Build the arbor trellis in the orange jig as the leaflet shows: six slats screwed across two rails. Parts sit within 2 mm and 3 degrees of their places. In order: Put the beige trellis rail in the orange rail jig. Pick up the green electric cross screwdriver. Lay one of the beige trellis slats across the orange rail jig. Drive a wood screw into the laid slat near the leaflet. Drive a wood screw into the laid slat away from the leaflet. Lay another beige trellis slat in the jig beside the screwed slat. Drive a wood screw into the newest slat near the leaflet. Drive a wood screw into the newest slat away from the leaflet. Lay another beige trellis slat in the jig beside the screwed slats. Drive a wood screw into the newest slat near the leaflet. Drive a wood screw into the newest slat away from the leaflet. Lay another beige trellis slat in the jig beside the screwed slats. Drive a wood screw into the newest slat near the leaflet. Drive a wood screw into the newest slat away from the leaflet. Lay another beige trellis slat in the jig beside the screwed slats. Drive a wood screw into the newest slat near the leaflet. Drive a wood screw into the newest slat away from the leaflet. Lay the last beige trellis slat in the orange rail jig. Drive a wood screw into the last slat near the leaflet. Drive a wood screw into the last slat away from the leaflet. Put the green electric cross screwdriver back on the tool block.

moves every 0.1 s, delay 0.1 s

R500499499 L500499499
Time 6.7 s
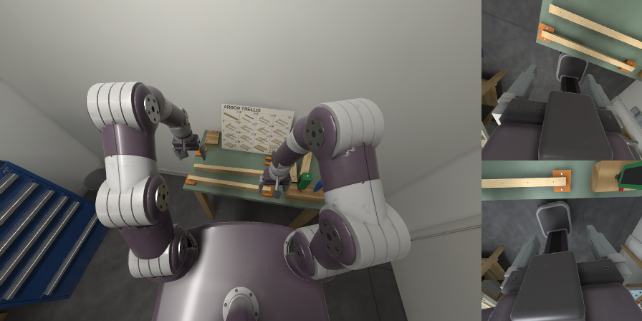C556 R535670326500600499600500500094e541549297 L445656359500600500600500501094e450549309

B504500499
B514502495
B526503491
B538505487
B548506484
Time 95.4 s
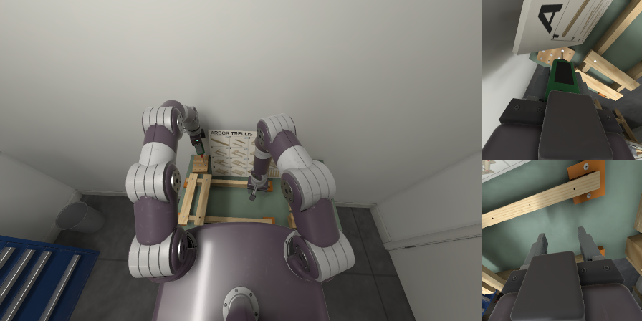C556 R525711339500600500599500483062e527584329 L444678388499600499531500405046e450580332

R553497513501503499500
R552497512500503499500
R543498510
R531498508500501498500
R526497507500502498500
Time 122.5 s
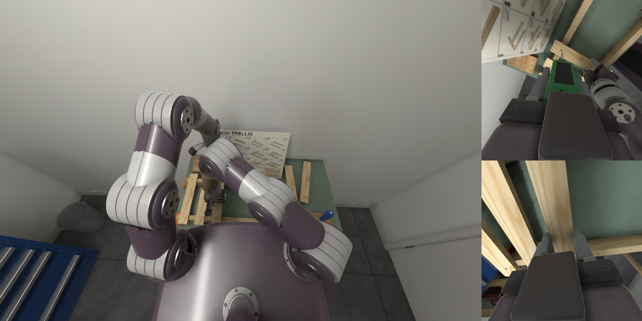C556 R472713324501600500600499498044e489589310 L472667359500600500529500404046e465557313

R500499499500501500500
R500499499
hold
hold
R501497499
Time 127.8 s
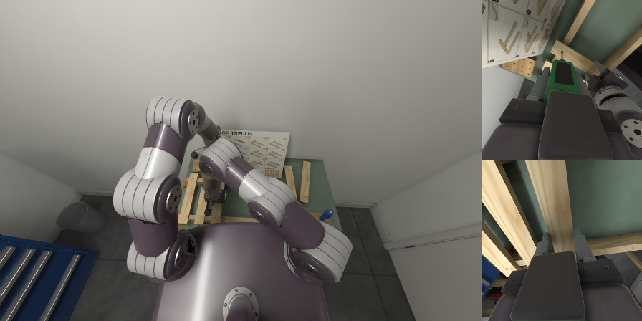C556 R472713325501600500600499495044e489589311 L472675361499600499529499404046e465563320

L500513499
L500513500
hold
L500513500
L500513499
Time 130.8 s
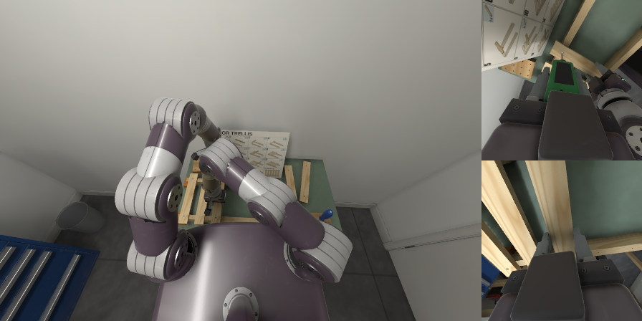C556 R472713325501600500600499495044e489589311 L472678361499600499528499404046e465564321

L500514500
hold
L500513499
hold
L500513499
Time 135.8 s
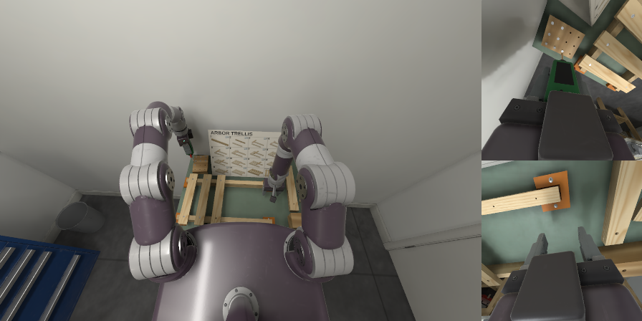C556 R543710338499600500600501498062e542583329 L429679388499600499530500404046e441581331

R554498512500500498500
R546499510
R538500509
R532502508
R525506506
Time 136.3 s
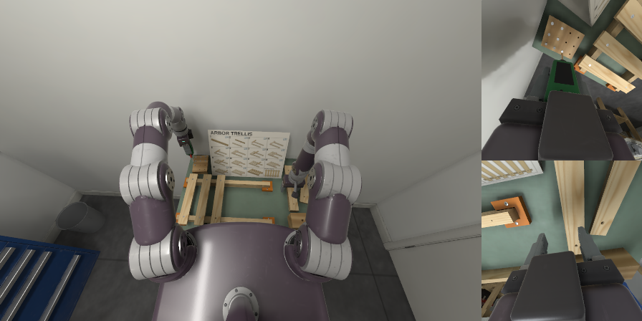C556 R567711343500600500600500498062e563583333 L429679387499600499530500404046e441581331

R517507504
R509504503
hold
R500499500
hold
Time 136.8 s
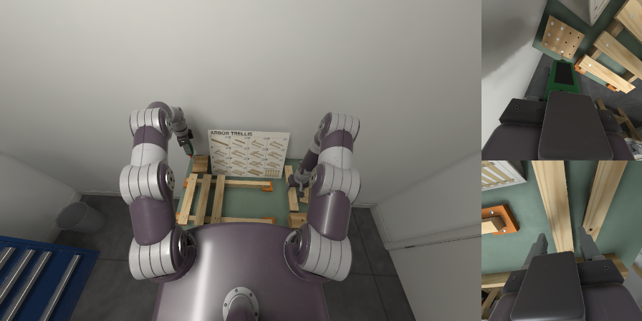C556 R573713344501600500600499498062e570586334 L429679387499600499530500404046e441581331

hold
hold
R501507500 L500502499
R501514500499501501500 L499506498
R500517499 L499506498
R500515499 L500505499
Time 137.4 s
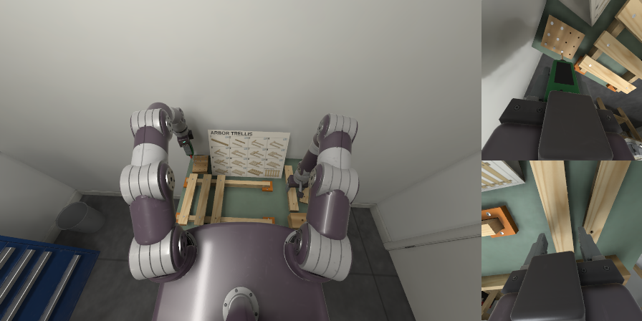C556 R573716345500600500600500497062e570589335 L429680387499600499530500404046e441582332

R500512500 L500504499
R500509499500500500460 L500504499
R500504499501501500460 L500503499
R500501498501501500460 L500504498
R500500499500500500490 L500505499
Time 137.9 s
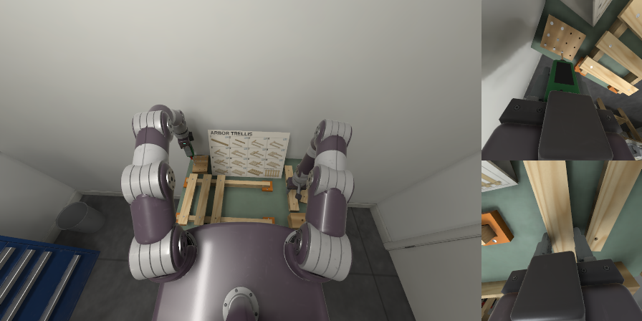C556 R573722345500600499600500497045e571595337 L429683388499600499530500404046e441584333

R500500500500500500490
R499500500500500500490
R499499499 L500501498
R499493499 L500493498
R500486499 L500483498
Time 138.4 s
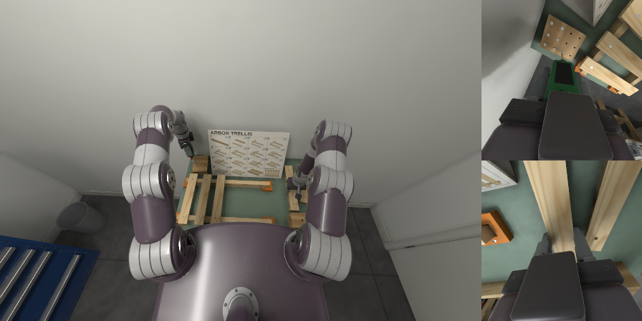C556 R573722345500600499600500497044e570595337 L428683388499600499530500405046e440585333

R500484498 L500472499
R500486497 L500469497
R499492497 L503470492
L507473487
L515481475
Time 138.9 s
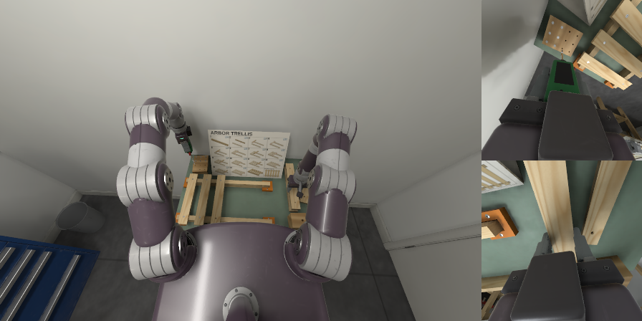C556 R573716345500600499600500497044e570589335 L429671386499600500530500404046e442575329

R500499499501500500500 L521487463500500500500
L524492455
L524494452
L523496452499500499500
R500499499 L522497453
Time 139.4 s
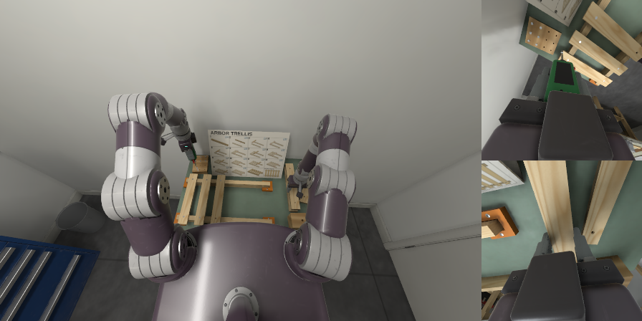C556 R573716345500600500600500497044e570589336 L440665368499600501530501405046e447560317

L522497453
L522496452
L522495451
L521495452
L520496452
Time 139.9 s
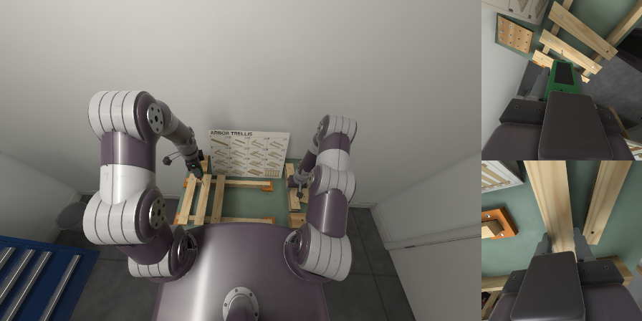C556 R573716345500600500600500497044e570589336 L452664344499600501530501405046e454549303

L520496451
L521496451
L520498452
L519501456
L517504461
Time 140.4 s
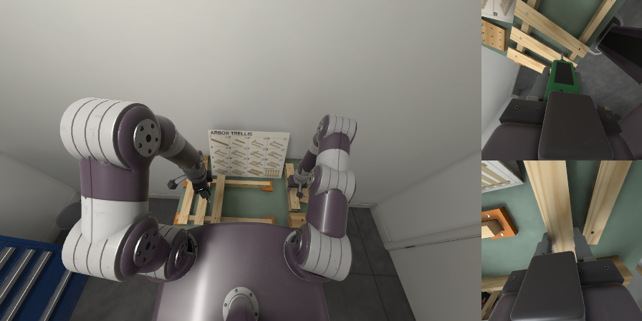C556 R573716345500600500600500497044e570589336 L464663319499600501530501405046e459543288

L512508473
L507510484
L503507493
hold
hold
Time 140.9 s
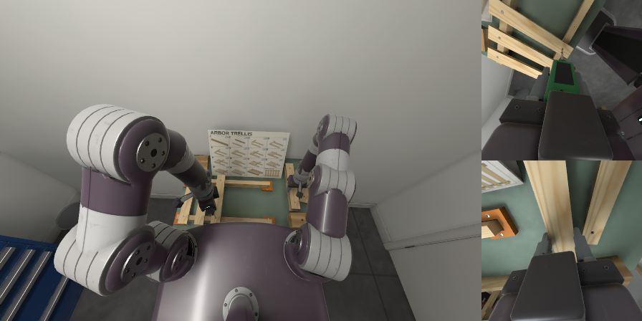C556 R573716345500600500600500497044e570589336 L470667307500600500530500405046e463543285

L499498498
hold
hold
L499499499
hold
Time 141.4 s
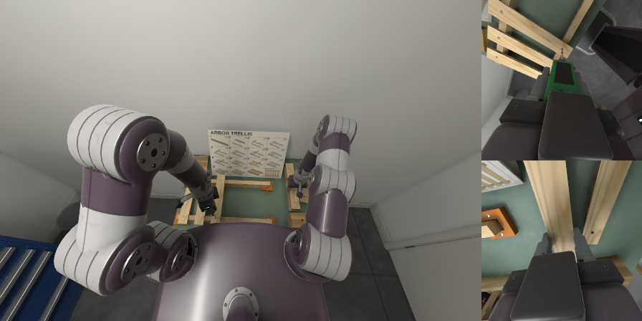C556 R573716345500600500600500497044e570589336 L470667307500600500530500405046e462543285

L499499499
L499499499
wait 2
L500500499
L500502499
L500504498
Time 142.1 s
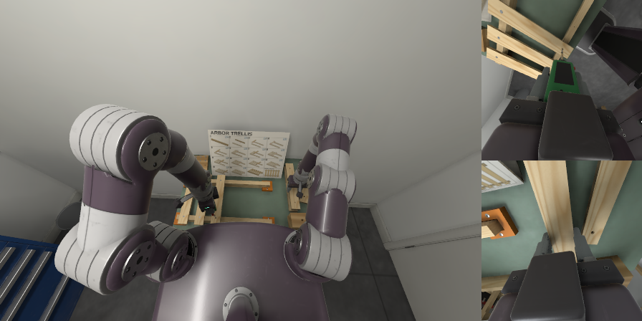C556 R573716345500600500600500497044e570589336 L469668307500600500530500405046e463544286

L500504498
L500504499
L500504499
L499504499
L499504499
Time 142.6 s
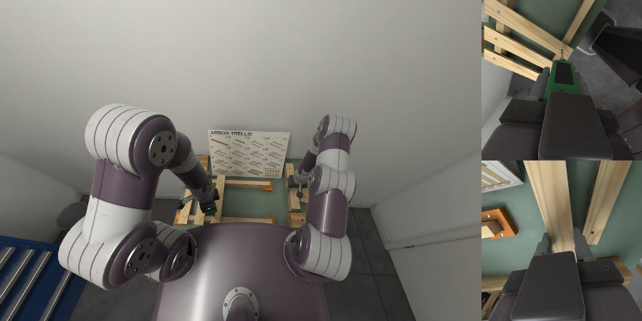C556 R573716345500600500600500497044e570589336 L470671307500600500530500404046e464546289

L499504499
hold
hold
hold
L500499499
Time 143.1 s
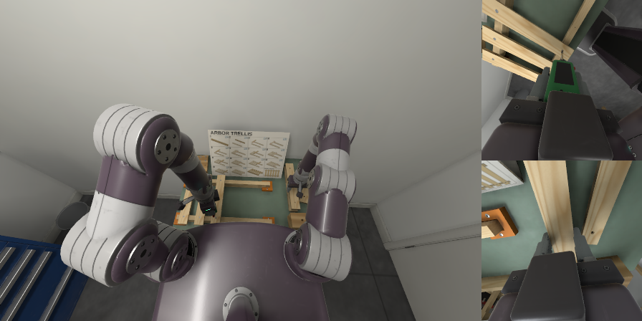C556 R573716345500600500600500497044e570589336 L469672307500600500530500404046e464547290

L500501499
L500503499
L499503499
L499502499
L499503499
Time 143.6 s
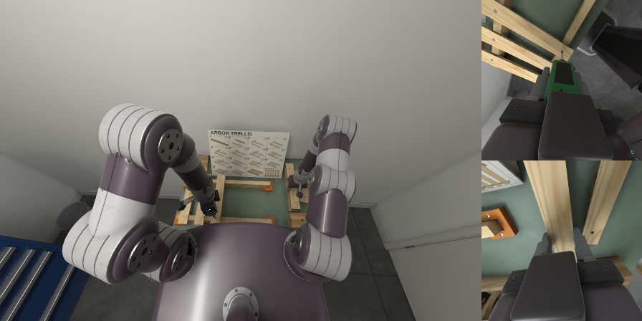C556 R573716345500600500600500497044e570589336 L470674307500600500530500404046e465548292

hold
hold
L499502498
hold
hold
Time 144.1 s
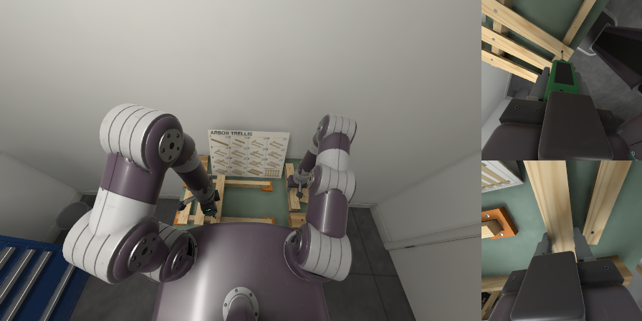C556 R573717345500600500600500497044e570589336 L470674307500600500530500405046e465548292

hold
L499504499
L499507499
L499508498
L499509498
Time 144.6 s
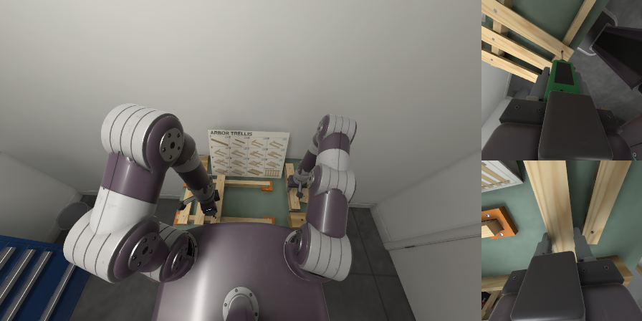C556 R573717345500600500600500497044e570589337 L469674308500600500530500405046e465549293

L499510499
hold
L499510499
hold
L499510499501501499500
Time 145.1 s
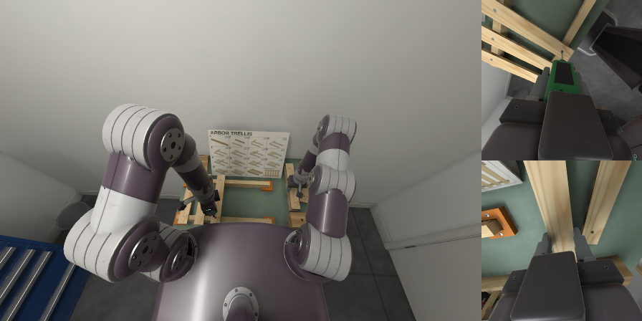C556 R573717346500600500600500497044e570590337 L469674308499600500530500405046e465549293

hold
hold
hold
L500510499500502500500
hold
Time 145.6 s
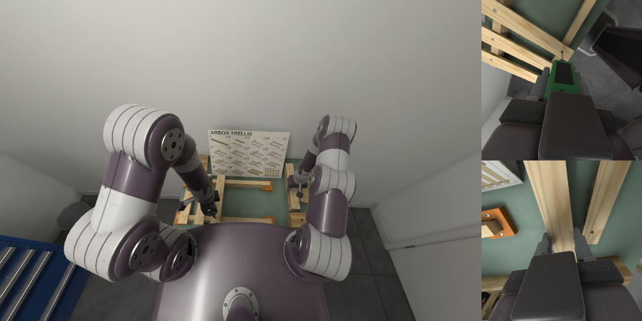C556 R573716345500600500600500497044e570589337 L469675308500600500530500405046e465549294

hold
L499510499
hold
hold
L499510499
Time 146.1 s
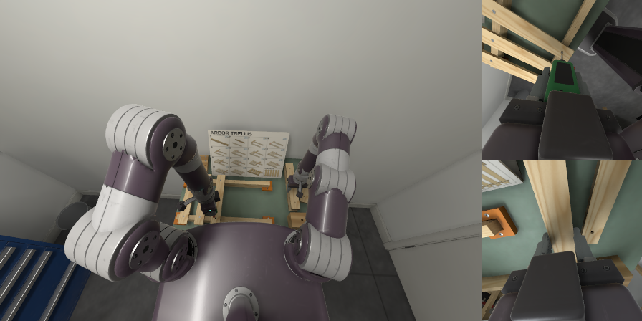C556 R573716345500600500600500497044e570589337 L470675308500600500529500404046e465550294

hold
hold
L498510499
hold
L498510499500502500500
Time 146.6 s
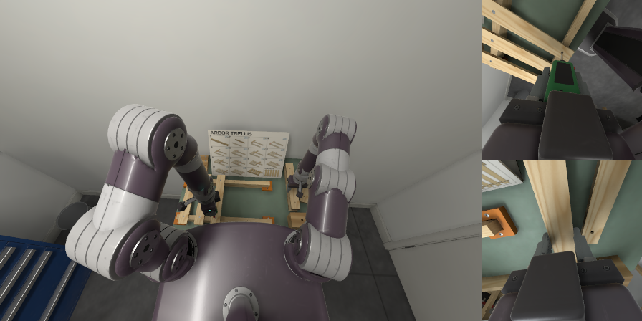C556 R573716345500600500600500497044e570589337 L470676308500600500529500404046e465550295

hold
hold
hold
L498509499
L498510499
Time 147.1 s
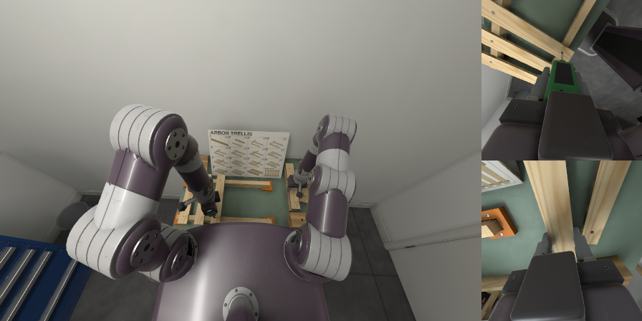C556 R573716345500600500600500497044e570589337 L470676308500600500529500404046e465550295

hold
hold
hold
L497509499
L497510499
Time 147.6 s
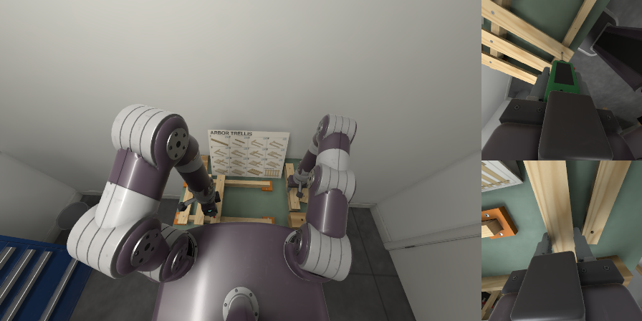C556 R573716345500600500600500497044e570589337 L470677308500600500529500404046e466551295

L498509499500502500500
hold
L497509499
L497509499
L498509500
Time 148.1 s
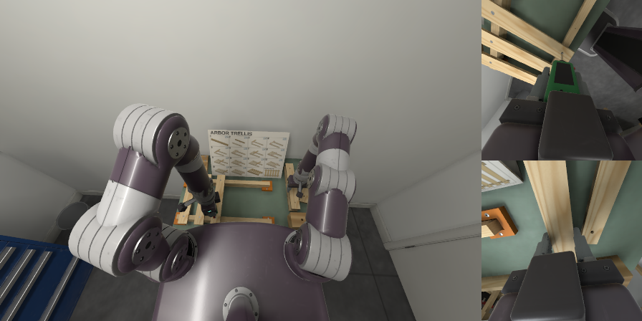C556 R573716346500600500600500497044e570589337 L470677308500600501529501404046e466551296

L498509500
hold
hold
L498509500
L498509500
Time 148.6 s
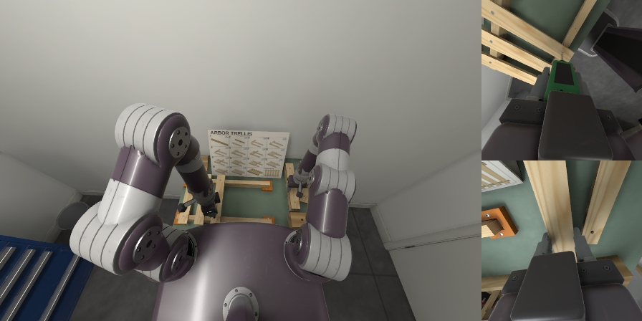C556 R573716346500600500600500497044e570589337 L470678308500600501529501404046e466551297

hold
hold
L497509499
L498509500
hold
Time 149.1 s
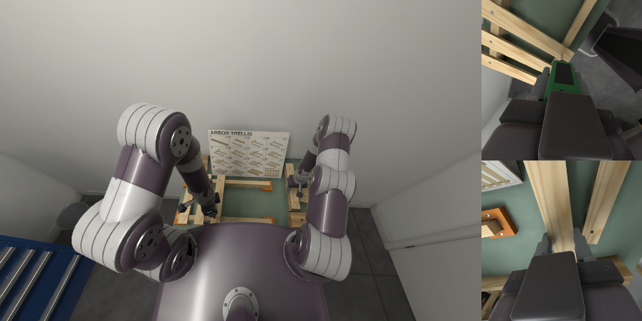C556 R573716346500600500600500497044e570589337 L470678308500600501529501404046e466552298

hold
hold
hold
L498509500
hold
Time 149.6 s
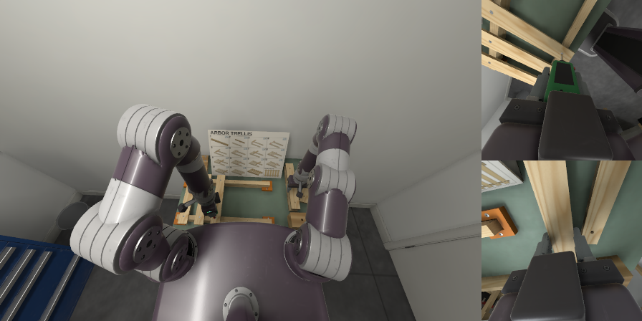C556 R572716345500600500600500497044e569589337 L470678308500600501529501404046e466552297

hold
L498499500500501500500
hold
L499499501499500500500
hold
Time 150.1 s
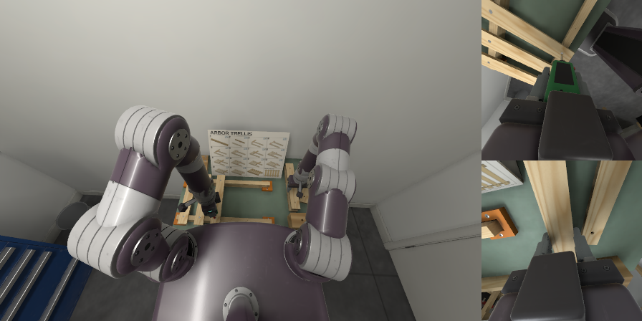C556 R573716345500600500600500497044e570589336 L470678307500600500530500404046e466552295

hold
R504487497 L497490501
R507474494 L494481503500499500500
R508462485 L484482511500497500500e484487492
R505457476501500500500e504459480 L474490516500496500500
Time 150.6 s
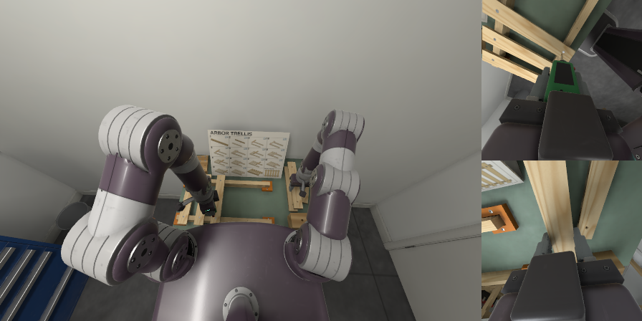C556 R575709343500600500600500497044e571584334 L468674308500600501531501405046e464549291

R494465476 L470496521501496500500e480500511
R481478477e494487489 L470500521501496500500e482503514
R473483480 L469501523500496501500e482505515
R462490481499500499500 L464502526500495501500
R451496481 L460501529500495501500
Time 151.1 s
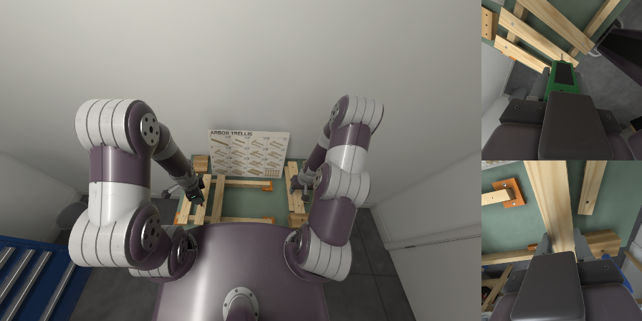C556 R568693332501600501600499496044e567566326 L452672320501600500538500407046e454548297

R446499485 L457499530501495501500
R444502488 L457498530501494501500
R445504491 L459496530501494501500
R445506492500499502500 L459494531500494501500
R444507493500496502500 L459493532501495501500
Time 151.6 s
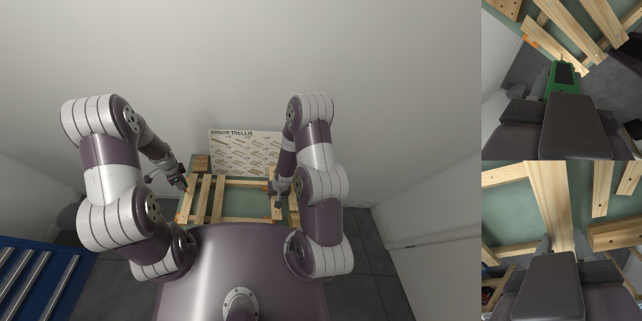C556 R540694325503600500600497497044e541566328 L430672336501600500547500412046e442552303

R444507495500493502500 L460493532501496501500
R444506495500491502500 L460492532
R444505496500490501500 L461492531
R444504497499489501500 L465494530
R446503498499490501500 L470497526
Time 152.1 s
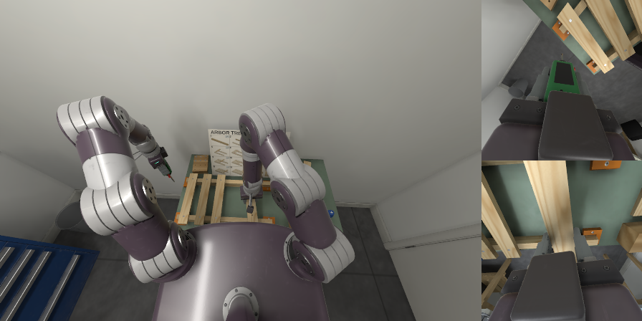C556 R511698322502600500599498511044e514570320 L409669352501600500551500414046e431558310

R450499500500494501500 L479501519
R456496502501497500500 L487504512
R472497501 L495503505
R487500499
R496501498
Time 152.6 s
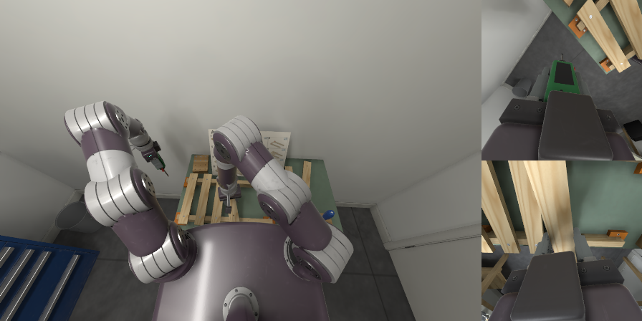C556 R490698322502600500598498519044e500572311 L400670360500600501551500414046e426565314

hold
hold
hold
hold
hold
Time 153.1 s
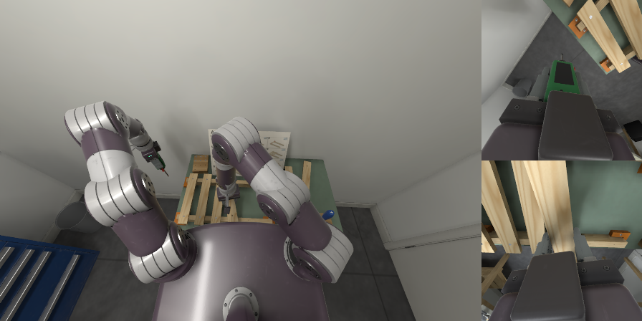C556 R489699322501600500598499519044e499572311 L400670360500600501551500414046e426565315

L503497499
hold
hold
hold
hold
L501497498 B500501495
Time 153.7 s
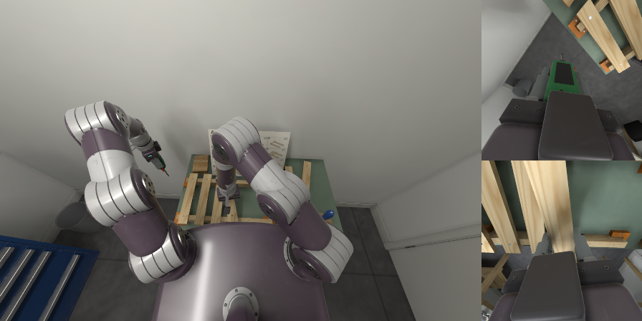C556 R489699322501600500598499519044e499572311 L401670360500600501551500414046e426564315

B499503483
B497506467
B496509452
R501499499 L501498499 B495512440
B495513434
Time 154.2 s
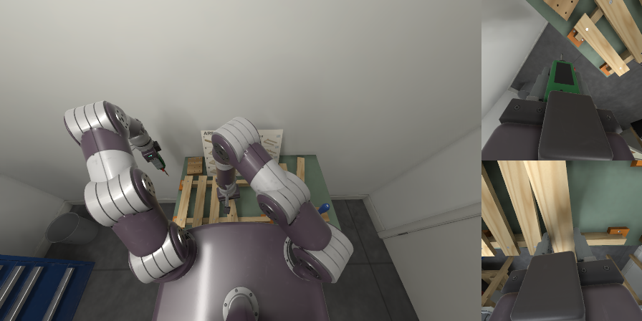C556 R489699322501600500598499519044e499572311 L401670359500600501551500414046e426564314

B495513432
B495513434
B495512440
B496509451
B497506466
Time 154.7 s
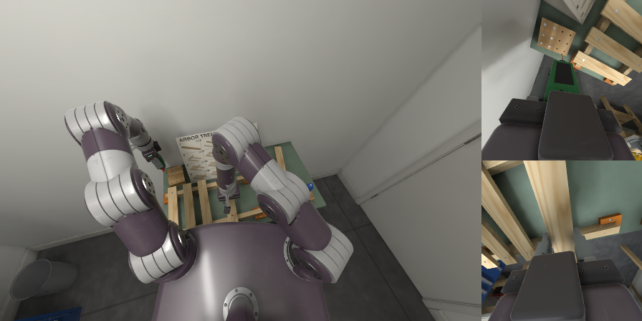C556 R489699322501600500598499519044e499572311 L401670360500600501551500414046e426564314

B498504482
hold
hold
hold
hold
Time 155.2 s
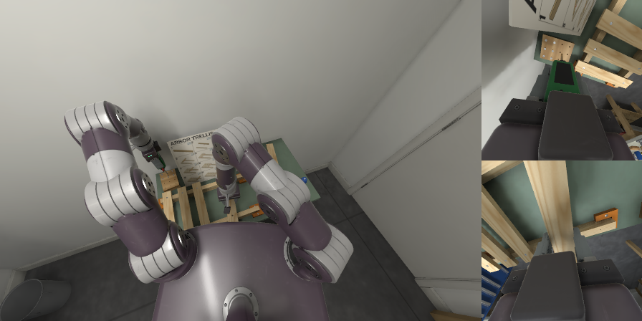C556 R489699322501600500598499519044e499572311 L401670360500600501551500414046e426564315

R495503498500498500500 L502502505
R487508496500496500500 L502507511
R479515496500495501500 L500511515500501500500
R476519496500493501500 L499512517
R476519496500493501500 L500510515
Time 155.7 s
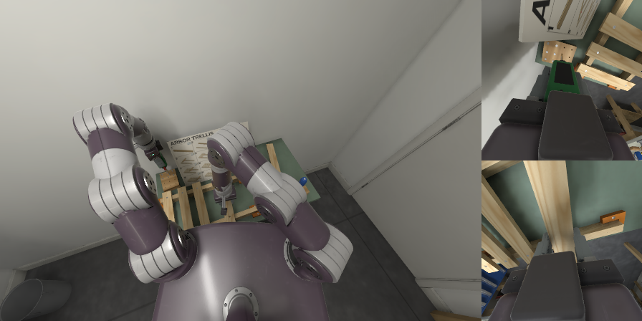C556 R483702321501600500597499524044e495577310 L401674364500600500551500414046e425569318

R477515496501494501500 L501507510501500500500
R484512496501495501500 L502502504
R491509497500496501500
R496505498500498501500
hold
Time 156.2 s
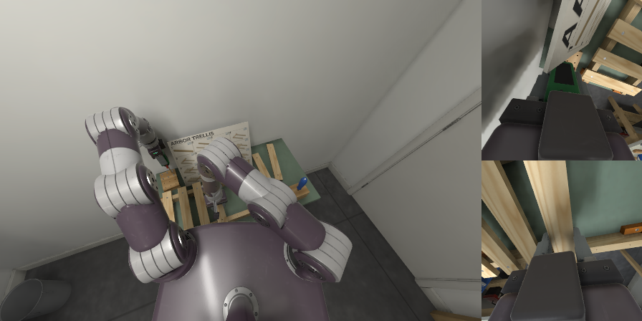C556 R474711320501600500594499534044e489586308 L401678369501600501550500414046e425574321

L501498500
hold
R501500499 L501498499
R501503499 L501502499
R502506500 L501506499
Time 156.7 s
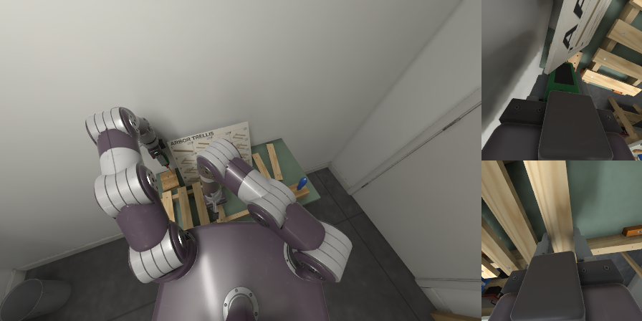C556 R473712320500600500594500534044e489587308 L401678369501600501550500414046e425574321

R501505500 L501507499
L501505499
L501503499
L501503498
L501504498
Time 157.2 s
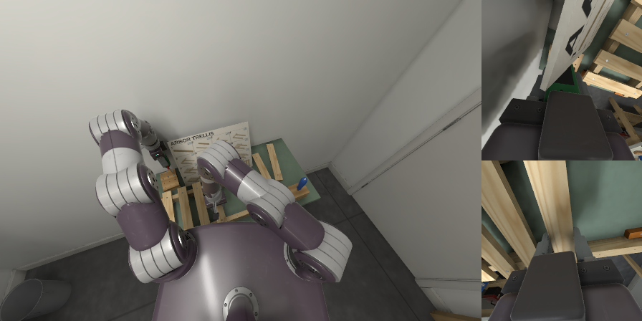C556 R473714320500600500594500534044e488589308 L400682369501600501550500414046e424577322

L502505498
L502505498
R501499500
hold
L501504497
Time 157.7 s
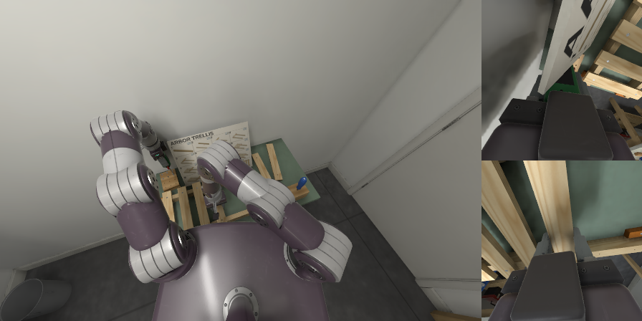C556 R473714320500600500594500534044e488589309 L400682370501600501550501414046e424577324

L501495497
L501484497
L501472499
L503466497
L508468492500502500500
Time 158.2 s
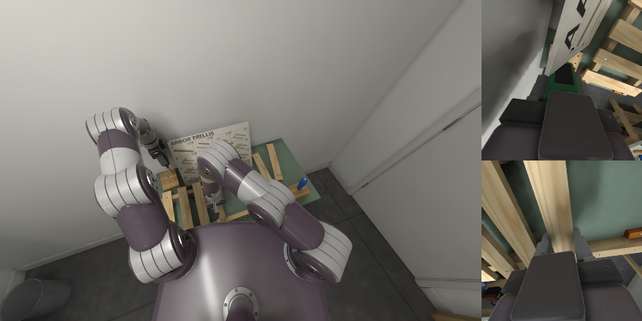C556 R473714320501600500594500534044e489588308 L401677369501600501550500414046e426573321

L515471485500504500500
L526476476500506500500
L536483469499508500500
L544491468499509500500
L548497473499508499500
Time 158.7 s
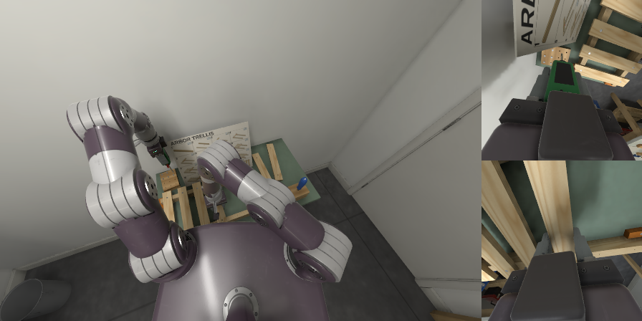C556 R473714320501600500594500534044e488589308 L411664360500600501543501410046e433559312

L552500482499508499500
L553501490499508499500
L556500496499509499500
L556498499499509499500
L553497501500508499500
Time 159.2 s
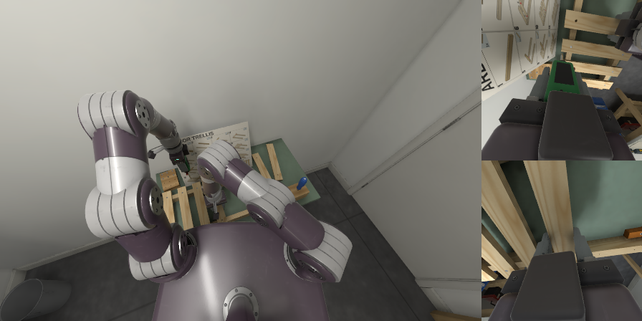C556 R473714320500600500594500534044e488589308 L438664353500600500528500404046e447553309

L547498500500507499500
L535503499500505499500
L522507499
L510505499
L504501499
